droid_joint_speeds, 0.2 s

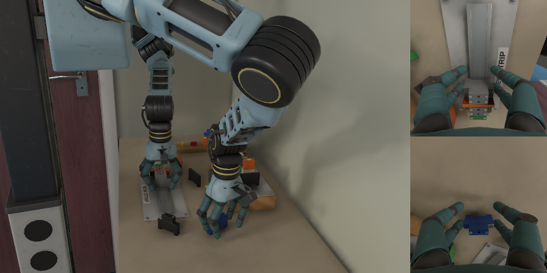R joints 67 49 -126 113 -133 51 66, 293 -203 30, 0 1 -100, -95 -32 0, 49, tips 19 -32 131, 19 33 131, -19 36 131, -19 -35 131. L joints 47 20 -113 109 -143 75 -83, 201 22 34, 0 0 -100, -99 15 0, 38, tips 19 28 131, 19 -27 131, -19 -33 132, -19 33 132. Torso joints 857. Base. Camera -5 -832 542, 34 86 -39, 94 -35 3

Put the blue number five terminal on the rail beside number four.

[0.00, 0.00, 0.00, 0.00, 0.00, 0.00, 0.00, 0.87, 0.000, 0.086, -0.025, 0.000, -0.123, -0.040, 0.000, -0.124, -0.040, 0.000, 0.122, -0.040, 0.00, 0.00, 0.00, 0.00, 0.00, 0.00, 0.00, 0.65, 0.000, 0.000, 0.000, 0.000, 0.000, 0.000, 0.000, 0.000, 0.000, 0.000, 0.000, 0.000, 0.000, 0.000, 0.000, 0.00]
